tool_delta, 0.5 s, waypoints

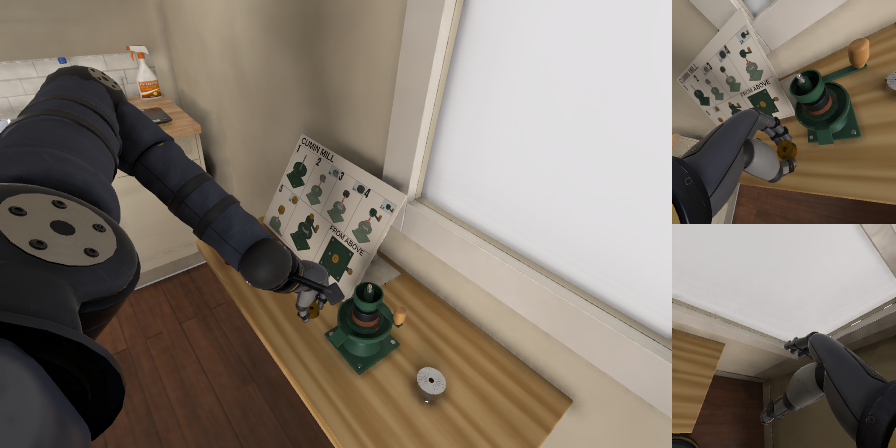R 328 112 124, 0 100 0, 94 0 34, 96, tips 15 -12 123, 21 106 124, 4 106 125, -13 107 122, -28 104 102. L -22 533 453, -1 100 0, -46 0 -89, 23, tips 15 -27 124, 24 -66 125, 6 -65 125, -10 -43 56, -22 -42 50. Camera 661, 3 59 81, 100 -5 0

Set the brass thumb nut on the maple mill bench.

R500501500 L493505600500501521485t501485496i498510497m500505498r500501500l500500500
